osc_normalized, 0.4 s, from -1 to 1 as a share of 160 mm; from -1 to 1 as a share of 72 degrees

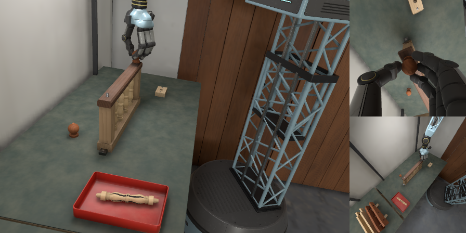R 607 -140 243, 1 0 -100, -66 75 -1, 32, tips 0 -25 176, 30 17 176, 0 30 179, -30 17 176. Camera 772 954 571, -28 -83 -49, -96 25 13

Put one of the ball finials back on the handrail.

[-0.007, -0.003, -0.010, 0.002, 0.000, -0.300, 0.78, 0.000, 0.000, 0.000, 0.000, 0.000, 0.000, 0.000, 0.000, 0.000, 0.000, 0.000, 0.000]
